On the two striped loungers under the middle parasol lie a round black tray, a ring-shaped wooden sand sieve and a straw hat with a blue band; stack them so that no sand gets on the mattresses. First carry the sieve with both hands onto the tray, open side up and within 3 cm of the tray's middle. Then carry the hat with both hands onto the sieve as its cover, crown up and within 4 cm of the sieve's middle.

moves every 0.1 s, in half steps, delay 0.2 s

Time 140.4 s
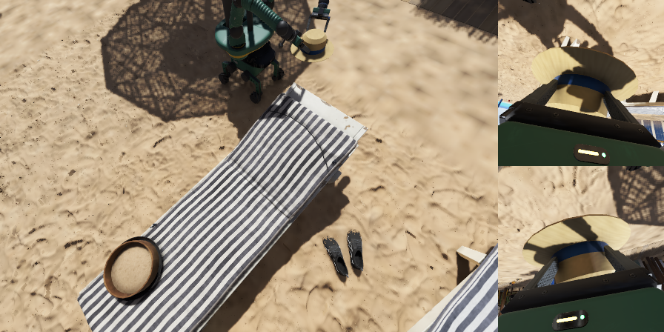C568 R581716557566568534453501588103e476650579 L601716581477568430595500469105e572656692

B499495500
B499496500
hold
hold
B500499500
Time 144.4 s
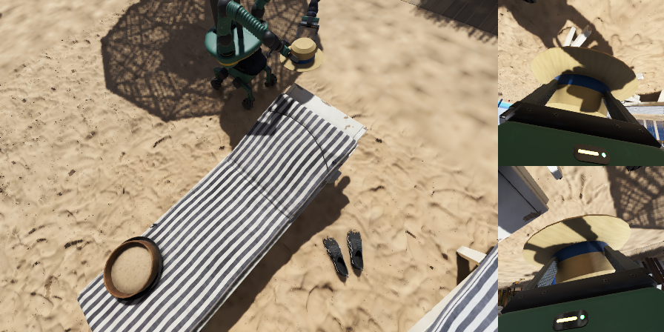C568 R561716537566568534453501589103e455650559 L581716561477568430595500468105e551656671

hold
hold
B499499500
B499497500
B500496500
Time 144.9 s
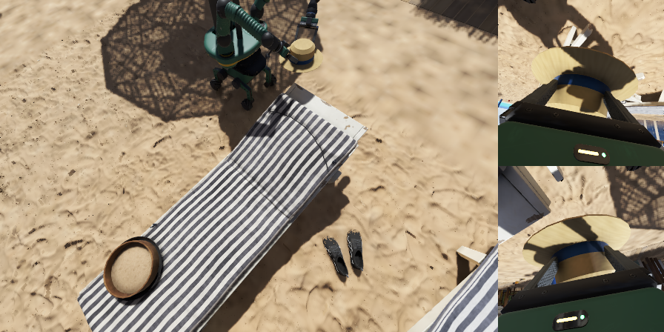C568 R560716536566568534453501589103e454650559 L580716560477568430595500468105e550656671

B500494500
B499493500
B499491500
B499489500
B498488500
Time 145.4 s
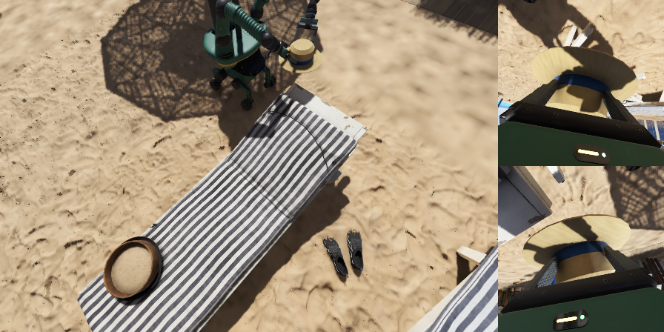C568 R558716535565568534454501589103e452650557 L578716558477567430595500468105e548656668

B498488500
B499489500
B499491500
B499492500
B500493500
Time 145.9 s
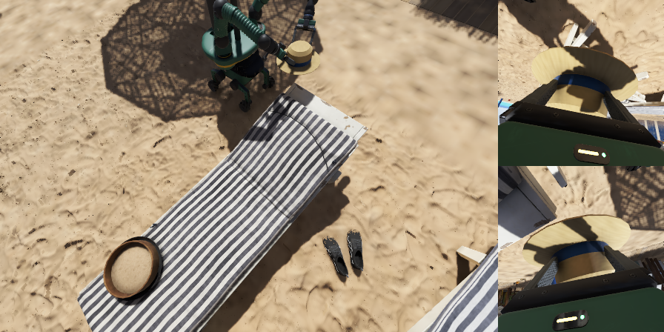C568 R553715530566568534454501589103e446650553 L573716554477568430595500468105e542655664

B500494500
B500495500
B500496500
B500497500
B500498500
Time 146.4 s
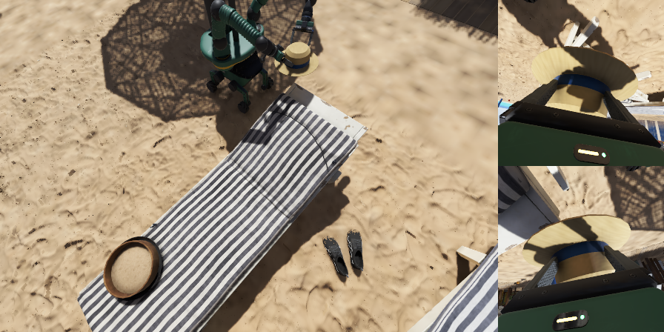C568 R551715527566568534454501589103e444650550 L571716551477568430595500468105e540655662

hold
B500499500
hold
B499498500
B499498500
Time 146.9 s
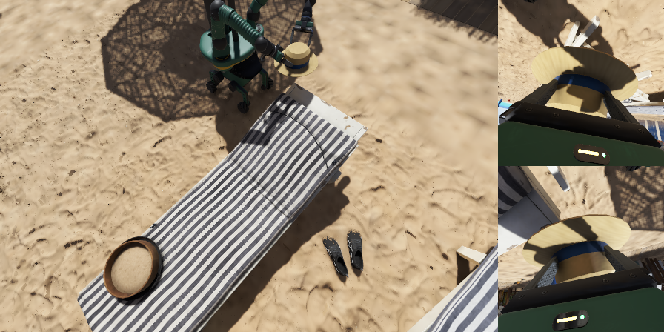C568 R550715527565568534454501589103e443649550 L570716551477568430595500468105e539655661

B500497500
B500497500
B500496500
B500496500
B499495500
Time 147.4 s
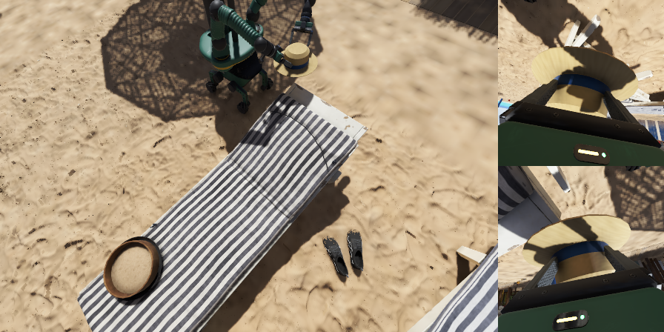C568 R549715526565568534454501589103e442649549 L569716549477568430595500468105e538655660

B499495500
B499494500
B500493500
B500493500
B499493500
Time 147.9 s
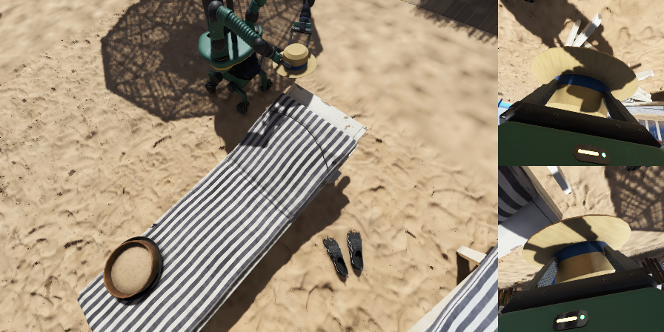C568 R547715524565568534454501589103e440649547 L567716548477568430595500468105e536654658

B499492500
B499492500
B499491500
B499491500
B499490500
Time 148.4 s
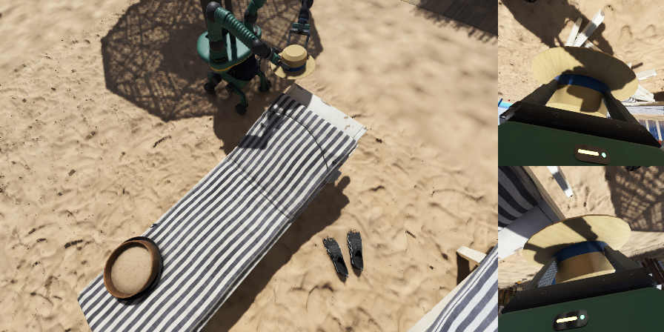C568 R544715521565568534454501589103e436649544 L564716544477568430595500468105e532654655

B499490500
B499489500
B499489500
B499489500
B499488499
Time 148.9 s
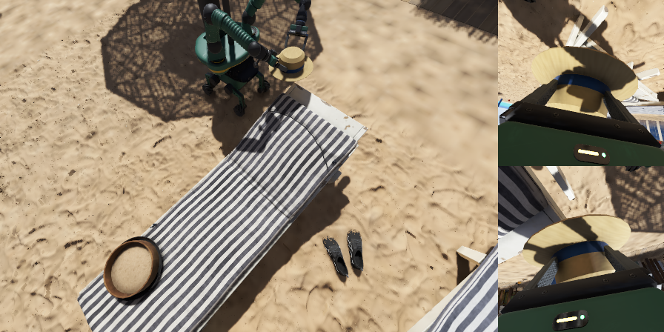C568 R540715517565568534454501589103e432649540 L560716540477568430595500468105e528654651

B499487499
B499487500
B498487500
B498487500
B499487500
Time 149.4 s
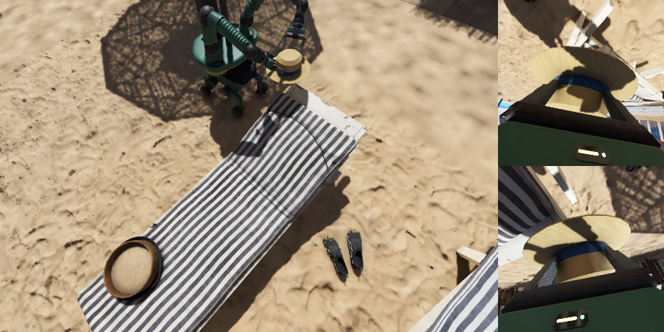C568 R535715512565568533454501589103e426649535 L555716535477568430595500468105e522654646

B499487500
B498487499
B498486499
B498486500
B498485500
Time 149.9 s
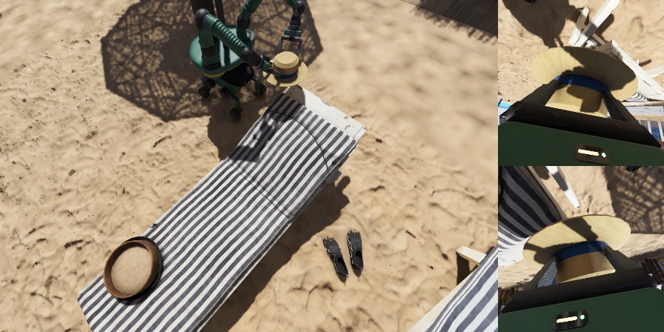C568 R529715506566568533454501589103e421649529 L549715530477568430595500468105e517654640

B498485500
B499485500
B499485500
B498484500
B498484500
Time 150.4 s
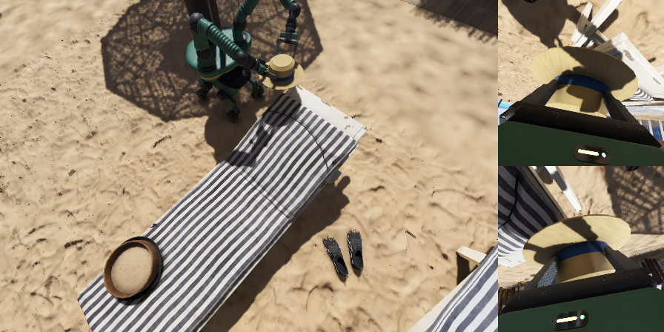C568 R522715500566567534454501589103e416650523 L542715524477568430595499468105e512655634

B498483500
B499483500
B499483500
B498483500
B498482500
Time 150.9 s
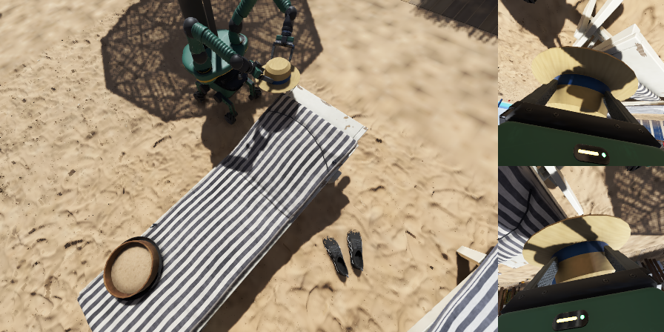C568 R516715494566568534454501589103e410650516 L536716518477568430595499468105e506656628

B498482500
B498482500
B498482500
B499482500
B499483500
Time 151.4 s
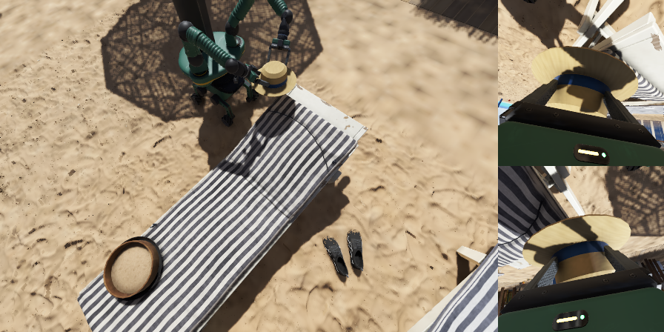C568 R509716487566568534454501589103e403650509 L529716511477568430595500468105e499656621

B498483500
B498483499
B498483499
B498483500
B498482500
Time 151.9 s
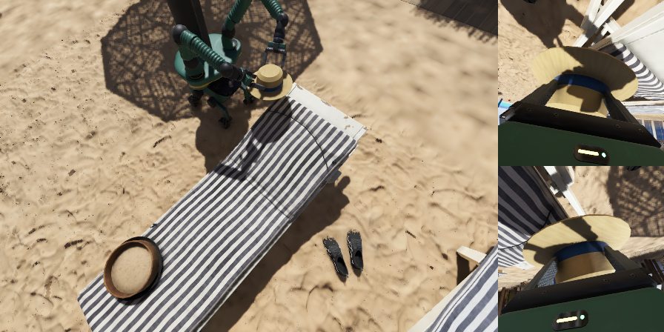C568 R502716480566568533454501589103e396650502 L522716504477568430595499468105e492656614

B498482500
B499483500
B499483500
B498483500
B498484500
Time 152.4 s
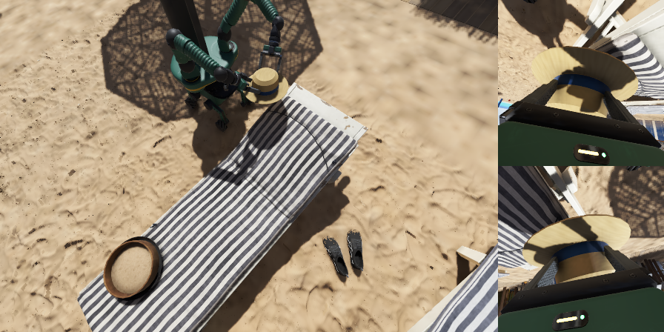C568 R495716473566568533454501589103e389650496 L515716497477568430595499468105e486656607

B498484500
B498483500
B498483500
B499484500
B499485500
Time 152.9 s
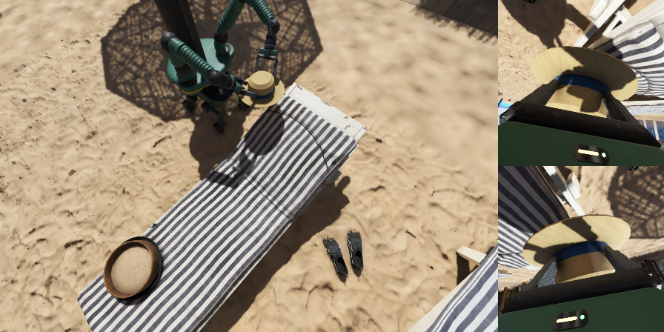C568 R488716467566568533454501589103e382650489 L508716491477568430595500468105e479656601

B499485500
B498483500
B498482501
B499484500
B499486499
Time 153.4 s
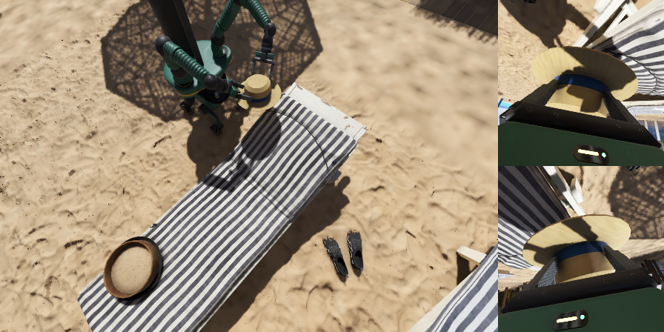C568 R482716460566568533454501589103e375650484 L502716484476568430595500468105e472656595

B499487500
B499487500
B499487499
B499487500
B499487500
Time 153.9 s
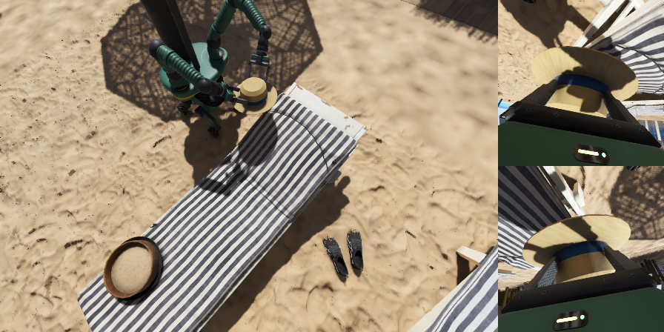C568 R476716455566567533454501589103e370649479 L496716478477568430595500468105e466655590

B498488500
B498488500
B499488500
B499489500
B499489500
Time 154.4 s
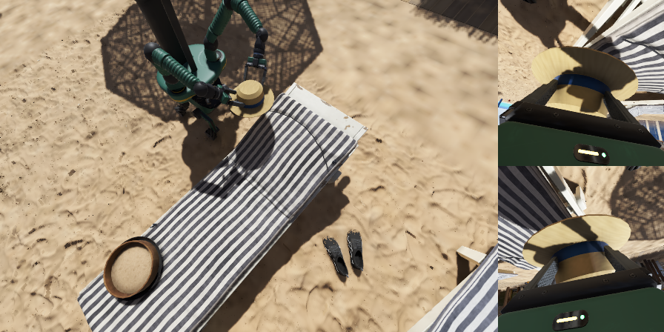C568 R471715450566567533454501589103e364649474 L491715473477568430595499468105e461655586

B499489500
B499490500
B499491500
B499491500
B499491500
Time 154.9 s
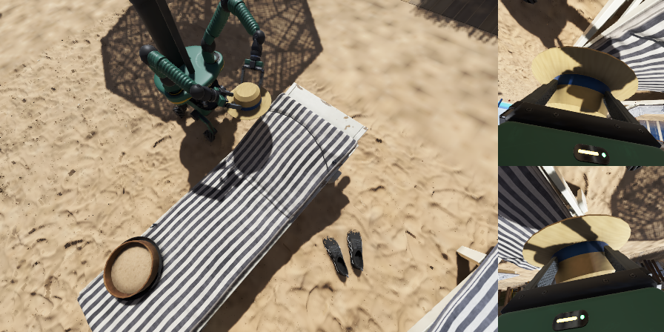C568 R466715446566567533454501589103e360649471 L486715469477568430595499468105e457655582

B499492499
B500493499
B500493500
B499493500
B499494500
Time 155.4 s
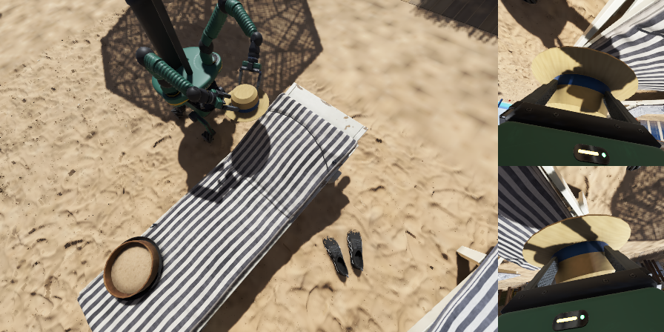C568 R463715442566567533454501589103e357649468 L483715466477568430595499468105e454655579

B500494500
B500495500
B500496500
B500496500
B499496500
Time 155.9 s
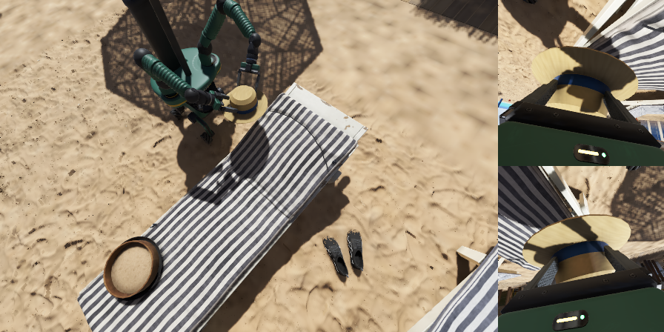C568 R461715440566567533454501589103e355649466 L481716464477568430595500468105e451655577

B499497500
B500498500
B500498500
hold
hold
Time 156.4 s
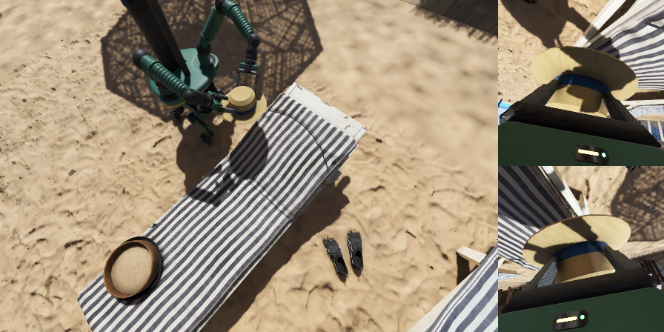C568 R459715439566568533454501589103e353649465 L480715463477568430595500468105e450655576

hold
hold
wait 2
B500499500
B499497500
B499496500
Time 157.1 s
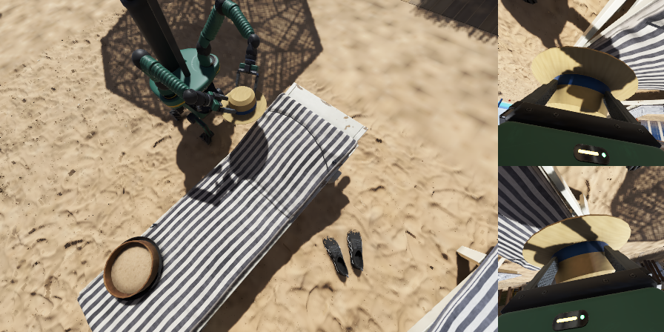C568 R459715439566568533454501589103e353649465 L479716463477568430595500468105e450655576

B499495500
B499494500
B499492500
B499492499
B498492499
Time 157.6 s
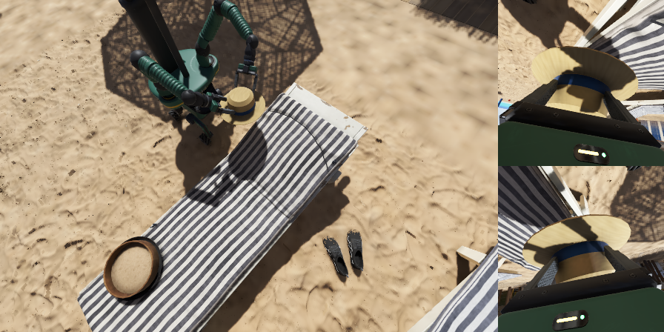C568 R457715437566568533454501589103e351649463 L477715461477568430595499468105e447655574

B498491499
B499491499
B499491499
B498491500
B498492500
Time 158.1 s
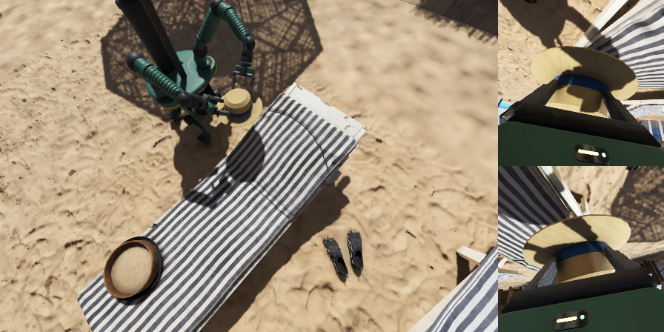C568 R452715434566568533454501589103e346649459 L472715457477568430595499468105e443655570

B498492500
B498493500
B498494500
B499495500
B499496500
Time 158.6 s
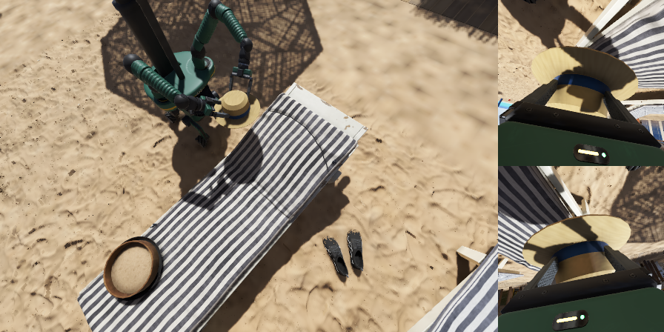C568 R448715432566567533454501589103e343650456 L469716455477568430595499468105e440655567

R508500519
hold
B500499500
B500497500
B499496500
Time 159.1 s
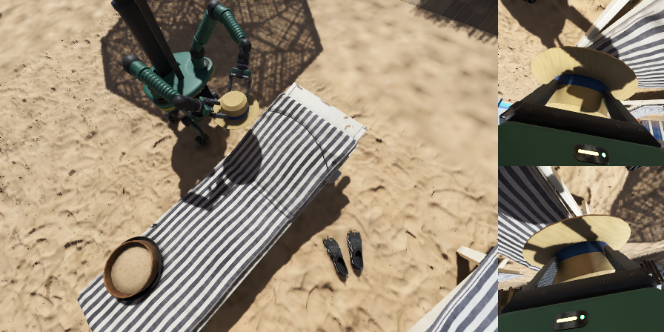C568 R448716431566568533454501589103e342650454 L468716454477568430595500468105e439656566

B499494500
B499493500
B498492500
B497491500
B497491501
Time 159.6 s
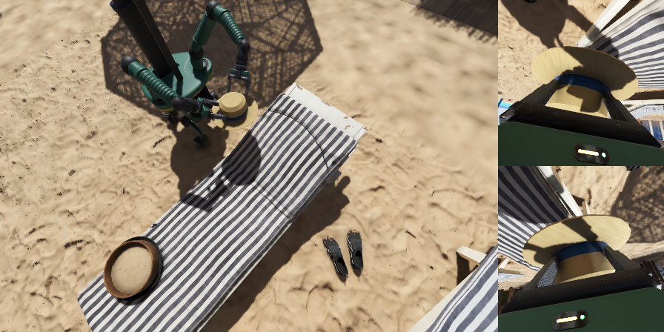C568 R445716429566568533454501589103e340650452 L465716452476568430595500468105e437656563

B497490501
B497490500
B497490500
B497490501
B498491501
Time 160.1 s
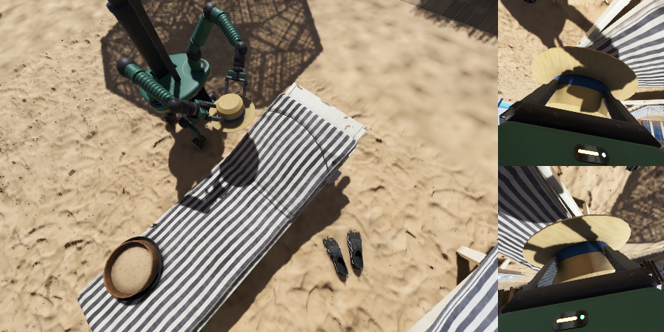C568 R441716425566568533454501589103e335650449 L461716449476568430595500468105e433656560

B498493500
B499494500
B499495500
B499496500
hold
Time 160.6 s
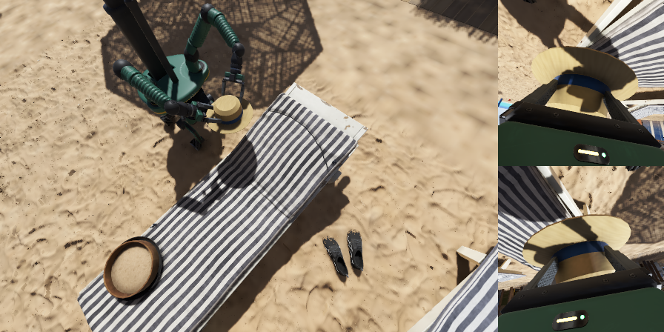C568 R437716423566567533454501589103e332650446 L458716447477568430595500468105e429656558

hold
B500499500
B499497500
B499495500
B499494500
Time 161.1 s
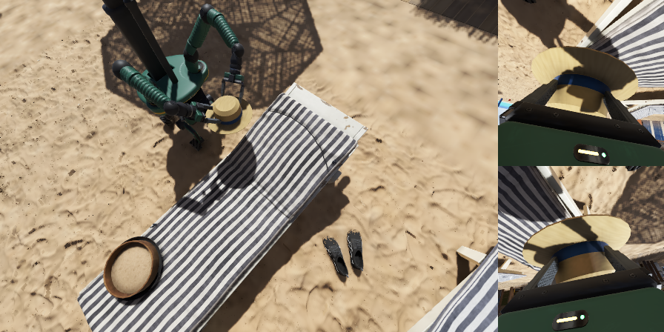C568 R437716423566568533454501589103e331650446 L457716446476568430595500468105e428656557

B499493500
B498492500
B498492500
B498491500
B498490500
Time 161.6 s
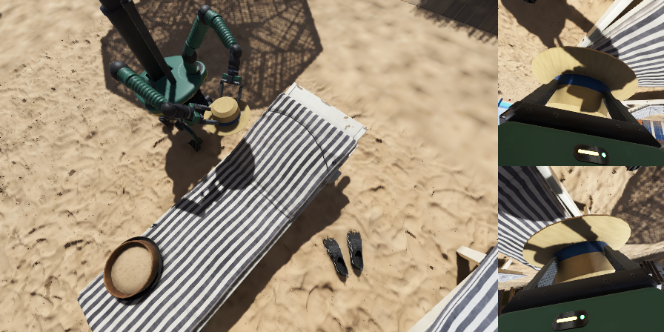C568 R433716420566568533454501589103e328650443 L453716444477568430595499468105e425656554

B497490500
B497491500
B498491500
B499492500
B499493500
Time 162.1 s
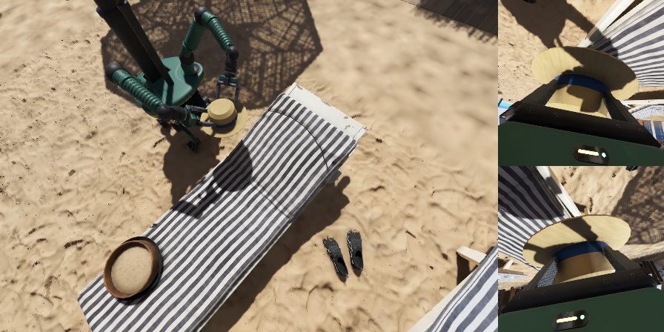C568 R429716417566568533454501589103e324650440 L449716440477568430595499468105e421656551

B498494500
B498495500
B499496500
hold
hold
